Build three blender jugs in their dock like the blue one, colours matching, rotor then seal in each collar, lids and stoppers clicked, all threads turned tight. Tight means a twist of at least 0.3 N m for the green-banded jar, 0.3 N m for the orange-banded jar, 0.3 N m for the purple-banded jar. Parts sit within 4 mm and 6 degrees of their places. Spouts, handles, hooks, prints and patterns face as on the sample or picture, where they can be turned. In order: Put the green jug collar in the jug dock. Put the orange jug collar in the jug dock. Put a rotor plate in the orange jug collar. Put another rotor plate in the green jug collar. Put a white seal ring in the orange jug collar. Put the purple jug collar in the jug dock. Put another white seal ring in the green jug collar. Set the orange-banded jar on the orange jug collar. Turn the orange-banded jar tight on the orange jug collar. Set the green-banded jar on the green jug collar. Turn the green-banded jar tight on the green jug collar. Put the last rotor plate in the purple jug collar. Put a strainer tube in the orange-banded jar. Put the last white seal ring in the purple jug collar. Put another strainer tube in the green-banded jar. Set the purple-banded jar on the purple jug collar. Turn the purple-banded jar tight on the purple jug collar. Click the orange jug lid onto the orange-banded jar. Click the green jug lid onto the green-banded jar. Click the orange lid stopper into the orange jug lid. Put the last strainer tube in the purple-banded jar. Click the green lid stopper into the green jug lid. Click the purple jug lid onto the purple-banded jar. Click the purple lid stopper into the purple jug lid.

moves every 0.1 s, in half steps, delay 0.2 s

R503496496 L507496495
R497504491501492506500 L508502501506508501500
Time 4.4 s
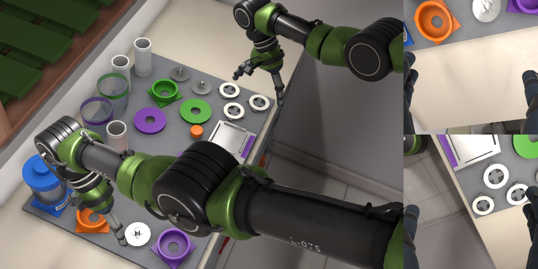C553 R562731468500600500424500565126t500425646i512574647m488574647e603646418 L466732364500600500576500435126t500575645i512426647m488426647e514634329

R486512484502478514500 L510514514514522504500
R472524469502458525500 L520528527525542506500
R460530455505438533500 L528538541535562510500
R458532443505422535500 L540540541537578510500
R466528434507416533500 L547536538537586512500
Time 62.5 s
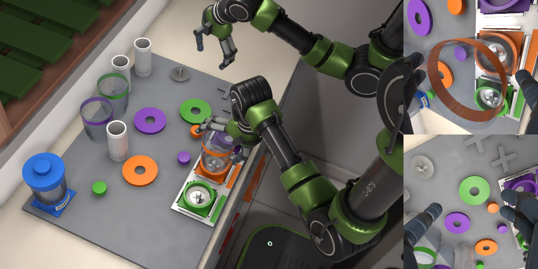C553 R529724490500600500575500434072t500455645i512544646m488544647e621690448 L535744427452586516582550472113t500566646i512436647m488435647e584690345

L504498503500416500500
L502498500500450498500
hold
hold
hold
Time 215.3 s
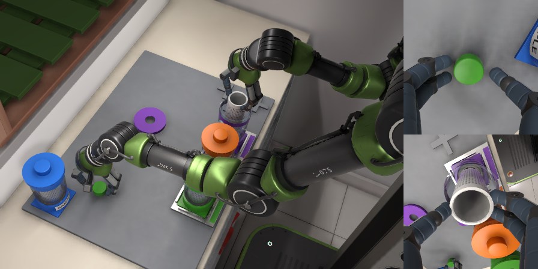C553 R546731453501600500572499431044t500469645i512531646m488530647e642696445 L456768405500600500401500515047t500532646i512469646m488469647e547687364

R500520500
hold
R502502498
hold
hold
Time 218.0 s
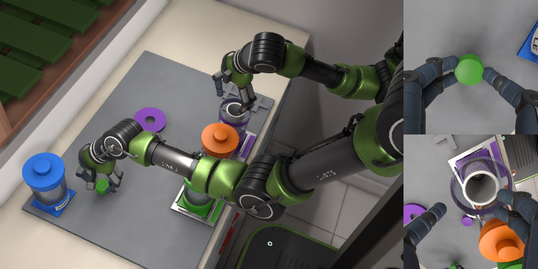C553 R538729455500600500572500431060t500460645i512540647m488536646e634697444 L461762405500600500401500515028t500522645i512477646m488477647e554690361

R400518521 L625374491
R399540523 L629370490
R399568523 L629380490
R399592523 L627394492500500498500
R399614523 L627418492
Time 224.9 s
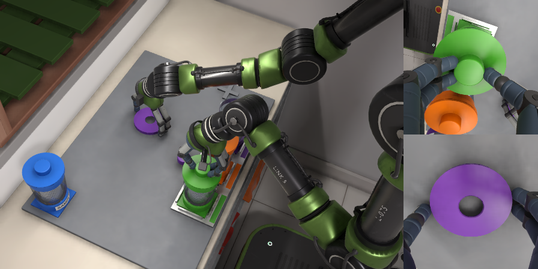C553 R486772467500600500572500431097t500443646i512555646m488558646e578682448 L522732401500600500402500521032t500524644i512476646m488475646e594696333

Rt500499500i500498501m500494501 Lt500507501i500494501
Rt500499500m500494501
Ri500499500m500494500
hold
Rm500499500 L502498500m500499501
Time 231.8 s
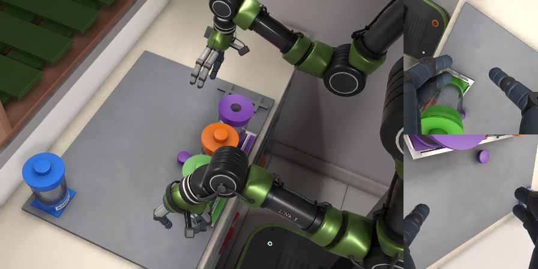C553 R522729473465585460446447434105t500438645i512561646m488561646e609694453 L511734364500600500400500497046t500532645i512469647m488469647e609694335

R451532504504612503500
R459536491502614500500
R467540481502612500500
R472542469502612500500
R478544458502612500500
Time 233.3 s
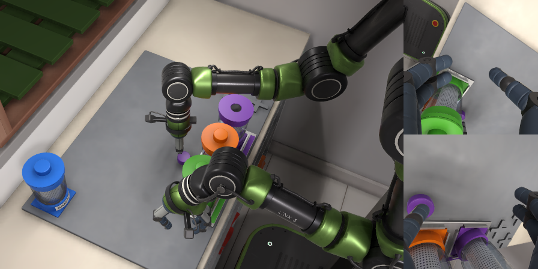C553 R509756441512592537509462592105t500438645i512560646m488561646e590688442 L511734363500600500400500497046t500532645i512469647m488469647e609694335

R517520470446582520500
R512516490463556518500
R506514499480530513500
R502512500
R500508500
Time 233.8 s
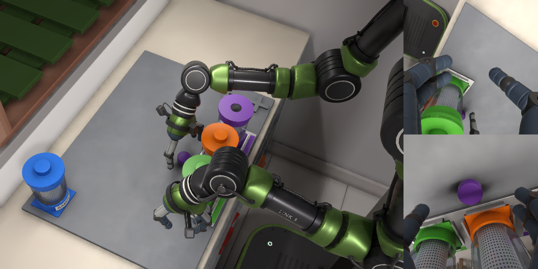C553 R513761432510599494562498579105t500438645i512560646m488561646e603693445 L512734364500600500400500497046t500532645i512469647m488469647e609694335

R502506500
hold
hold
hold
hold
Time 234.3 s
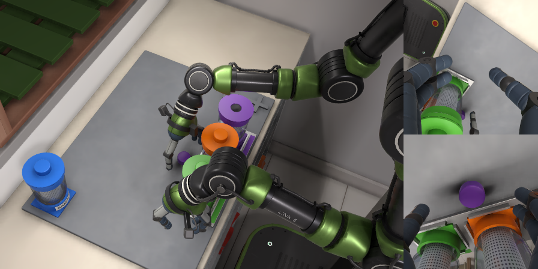C553 R512763432509599493563500578105t500438645i512560646m488561646e604693446 L511734363500600500400500497046t500532645i512469647m488469647e609694335

hold
R500500500
Re498492500 L502500500e500494500
R502500500e498482500 Le502484500
Re496472499 L502500500e502472498
Re494462501 Le504462499
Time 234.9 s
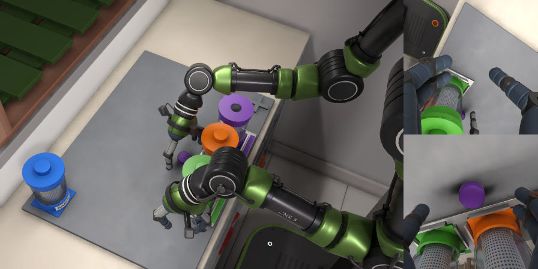C553 R512763432509599493563500578105t500438645i512560646m488561646e604692446 L511734363500600500400500497046t500532645i512469647m488469647e609693335

Re490454500 Le504456499
Re488450500 Le504452499
Re486448500 Le502452498
Re486450502 Le502454500
Re486454502 Le500458500
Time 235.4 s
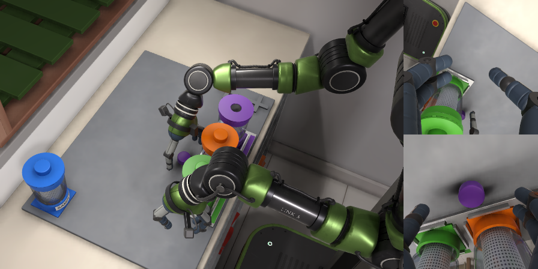C553 R512763432509599493563500578105t500438645i512560646m488561646e601683446 L511734363500600500400500497046t500532645i512469647m488469647e610683334

Re488460500 L502498500e500464500
R502498500e490470500 Le500474500
Re494480501
hold
hold
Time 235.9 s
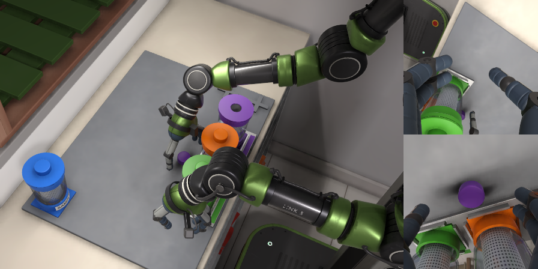C553 R512763432509599493563500578105t500438645i512560646m488561646e598674446 L511734363500600500400500497046t500532645i512469647m488469647e610676334

hold
R502504498500502502500t500504500i500496500m500496500
R502512498t500512500i500488500m500488500
R504522499t500512500i500488500m500488500
R502524500t500512500i500488500m500488500
R502522500t500512500i500488500m500488500
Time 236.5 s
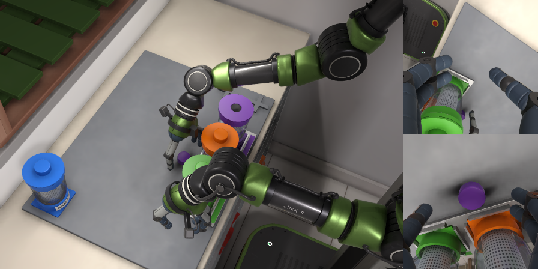C553 R512765432508599493563500577087t500447645i512552646m488552646e598674446 L511734363500600500400500497046t500532645i512469647m488469647e610676334

R502516500t500512500i500488500m500488500
Rt500512500i500488500m500488500
Rt500504500i500497500m500497500
Rt500516497i500487498m500487498
Rt500504500i500495500m500495500
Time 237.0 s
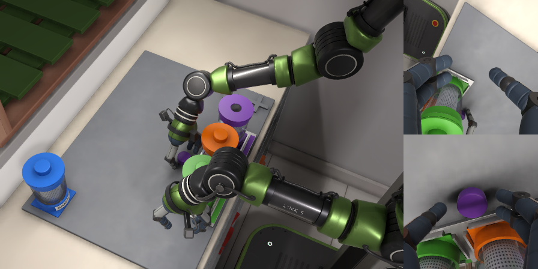C553 R512768432508599493563500577056t500463646i512536647m488537647e596673446 L511734363500600500400500497046t500532645i512469647m488469647e610676334

R502500500t500515497i500488498m500488498
Rt500497501i500501501m500501501
hold
Rt500501501i500498501m500498501
Rt500503501
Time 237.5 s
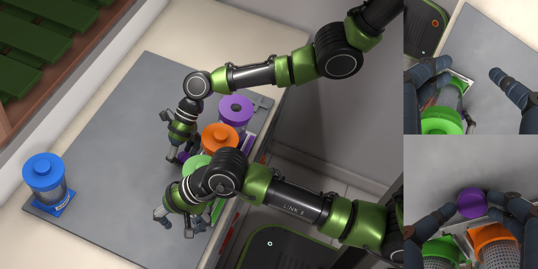C553 R512768432508599493563500577042t500471645i512530646m488530646e596673446 L511734363500600500400500497046t500532645i512469647m488469647e610676334

hold
Rt500504500i500495500m500495500
Rt500505500i500495500m500495500
Rt500505500
Rt500499500i500501500m500495500
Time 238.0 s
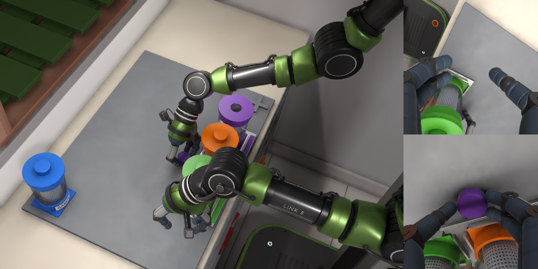C553 R512768432508599493563500577032t500475645i512524646m488524646e596673446 L511734363500600500400500497046t500532645i512469647m488469647e610676334

Rt500504498i500497499m500498499
Rt500510497i500492498m500493498
Rt500515495i500489497m500491497
R502496500t500511497i500492498m500492498
R502482500t500511497i500491498m500491498
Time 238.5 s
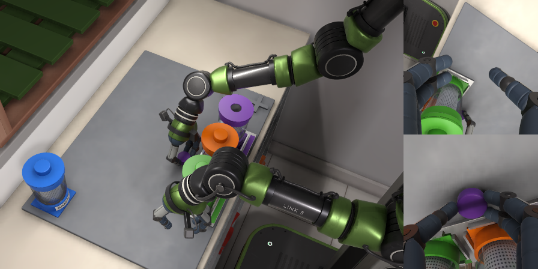C553 R512768432508599493563500577029t500477645i512523646m488523646e596673446 L511734363500600500400500497046t500532645i512469647m488469647e610676334

R502462498
R502424498m500490497
R502390498i500490497
R502356500t500512496i500489497m500489497
R504342501t500514495i500488496m500488496
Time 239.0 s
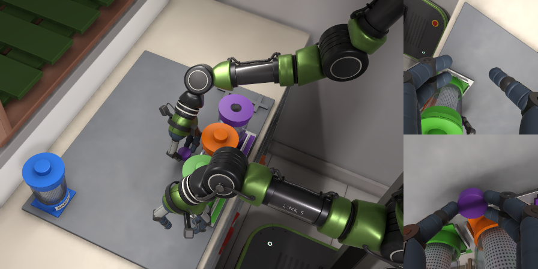C553 R512757432508599493563501577029t500477645i512523647m488523646e602675446 L511734363500600500400500497046t500532645i512469647m488469647e610676334

R508348503t500515495i500487496
R513368508500502500500
R537406522500510498500m500488496
R563442538500518498500
R594474559500528498500
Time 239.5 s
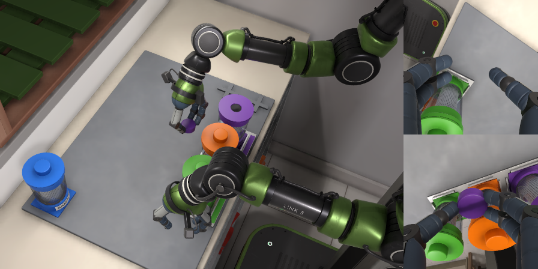C553 R515727433507600493565501576028t500478645i512523646m488523646e608677446 L511734363500600500400500497046t500532645i512469647m488469647e610676334

R612492570500532500500
R622504576500536500500
R616510571500534498500
R592512557500526498500
R563512538502518498500
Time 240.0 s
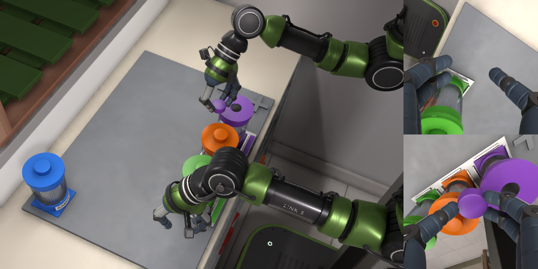C553 R538724448505599491581501559028t500478645i512523646m488523646e632680444 L511734364500600500400500497046t500532645i512469647m488469647e610676334

R531508521502510500500
R513504508
hold
hold
hold
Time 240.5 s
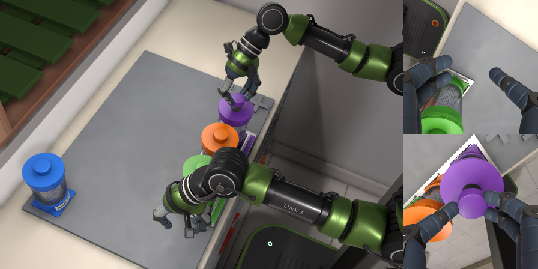C553 R546726453505599491586501552028t500478645i512523646m488523646e640679441 L511734364500600500400500497046t500532645i512469647m488469647e610676334

R502506498500500498500t500524490i500480493m500480493
R502514498t500534482i500471488m500472488
R502524500t500535481i500471487m500471487
R502528500i500470487m500470487
R502524500
R502516498
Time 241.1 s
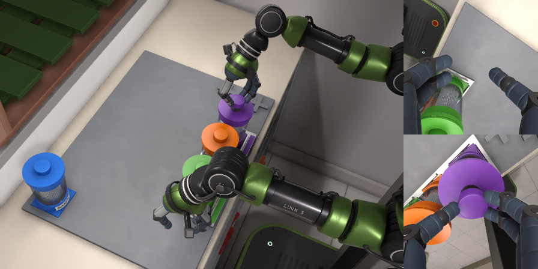C553 R546729453506599491586500552027t500479644i512523646m488523646e640679441 L511734364500600500400500497046t500532645i512469647m488469647e610676334

R502512500
R502514500
R502520500
R502526500
R504530501
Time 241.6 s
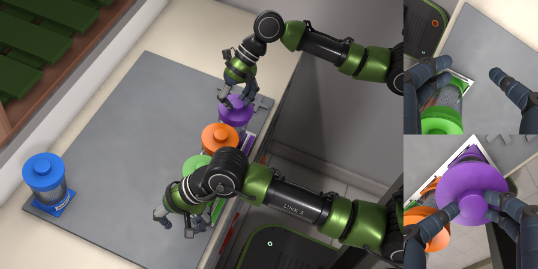C553 R546732453506599491586500552026t500479644i512523646m488523646e640679441 L511734363500600500400500497046t500532645i512469647m488469647e610676334

R504532501
R504532501
Ri500471489m500471489
R504524503498502498500
R504514503498504498500
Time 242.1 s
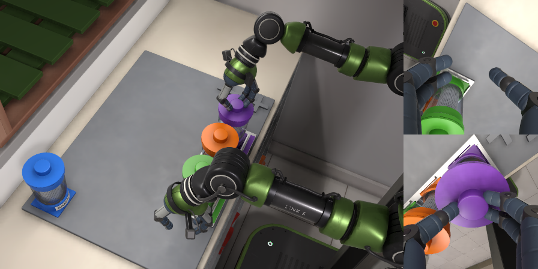C553 R546733453505600492586500551026t500479643i512522645m488522645e640679441 L512734363500600500400500497046t500532645i512469647m488469647e610676334

R504506503
R504498501500504500500
R504492501
R502488500
R502488500498502502500
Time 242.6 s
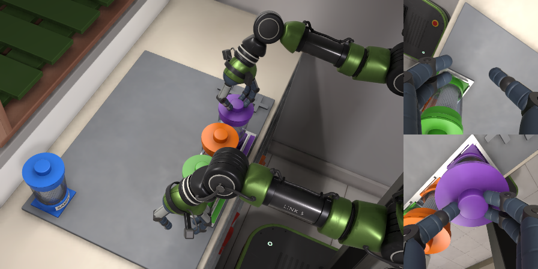C553 R546732453506599492587499549026t500479644i512523646m488523646e640679441 L511734363500600500400500497046t500532645i512469647m488469647e610676334

hold
hold
hold
hold
R500500498500502502500
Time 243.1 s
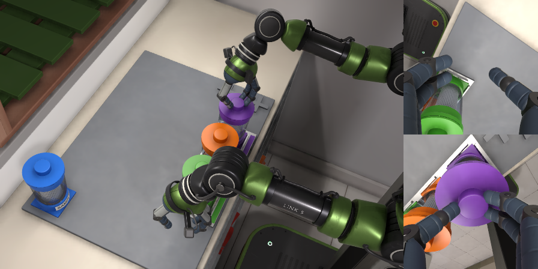C553 R546731453506599491587499549026t500479644i512523646m488523646e640679441 L511734364500600500400500497046t500532645i512469647m488469647e610676334

R500504498500504502500
R502506498
R502506498
hold
hold
hold
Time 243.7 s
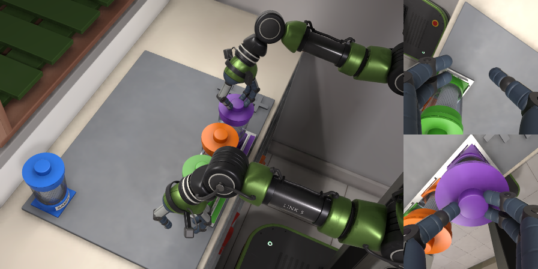C553 R546732453506599491588499547026t500479644i512523646m488523646e641679441 L511734364500600500400500497046t500532645i512469647m488469647e610676334

hold
R502502500
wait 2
R502502500500502500500t500518493i500484495m500484495
Rt500501500i500499500m500499500
Rt500499500i500501500m500501500
R502500500500502502500t500498500i500503500m500503500
R502496500t500497500i500504500m500504500
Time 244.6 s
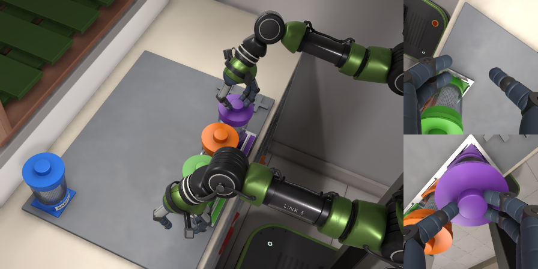C553 R546732453506599491589499547030t500477644i512524646m488524646e640679441 L511734363500600500400500497046t500532645i512469647m488469647e610676334

R504490503t500492500i500508500m500509500
R510484516t500481500i500516500m500517500
R517480533t500475501i500523500m500522500
R530472566t500473501i500527500m500526500
R542464592500498500500
